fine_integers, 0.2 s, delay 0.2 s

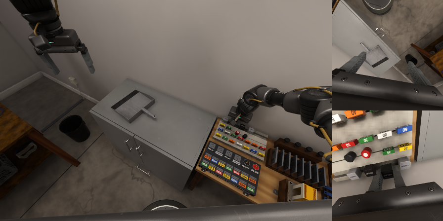R 598 -451 68, 19 -12 -97, 55 83 0, 27. L 553 288 507, 0 0 -100, 0 100 0, 110. Base. Camera 126 -4 807, 61 -3 -79, -5 -100 0
59798,-45063,6806,8443,27978,-939,2661,55268,28775,50718,5,-31398,1,11000,0,0,0

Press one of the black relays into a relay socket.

54535,-38700,9106,8444,27997,-932,0,55206,28798,50747,9,-31410,1,11000,-4,0,-4
